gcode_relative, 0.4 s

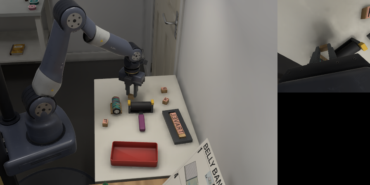R 478 16 49, -1 0 -100, 61 -79 0, 27. Base. Camera -64 -1048 1000, 37 69 -62, 88 -47 1

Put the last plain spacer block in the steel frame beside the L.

G91 G1 X32.4 Y-46.5 Z62.9 A-2.0 B-2.0 C13.3 S15.9
